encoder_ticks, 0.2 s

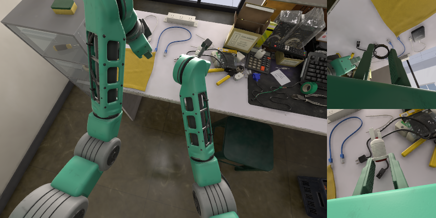R joints -25 21 24 74 129 88 3, 684 -32 91, 77 -10 -62, -12 -99 1, 31. L joints -6 31 24 85 116 156 71, 601 158 179, 40 -10 -91, 71 66 25, 33. Torso joints 112. Base. Camera 254 13 548, 35 8 -93, 23 -97 0
1768,2287,2322,2885,3510,3046,2079,31,1978,2400,2325,3015,3372,3824,2859,33,112,0,0,2048

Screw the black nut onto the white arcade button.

1736,2224,2311,2951,3450,2939,2176,0,1961,2421,2338,2975,3329,3880,2894,25,112,0,0,2048
